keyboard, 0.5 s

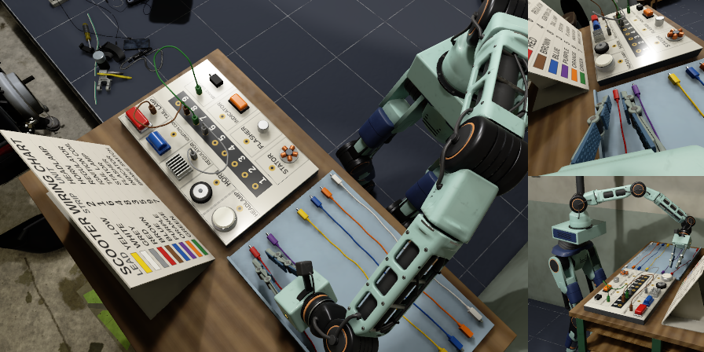R 12 885 188, -47 65 59, 79 1 62, 24. Base. Camera 945, 1 91 41, 100 -1 0

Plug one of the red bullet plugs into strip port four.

> a16 f20 w19 q1
